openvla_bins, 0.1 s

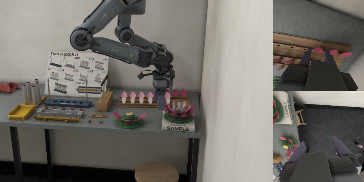R 105 56 1703, -1 93 36, 12 35 -93, 94. L 202 -22 2394, -1 94 34, 100 1 -2, 46. Base. Camera 898, 1 -93 -36

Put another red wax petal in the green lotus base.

128 128 128 128 128 128 255 128 135 130 128 128 128 125 128 128 128
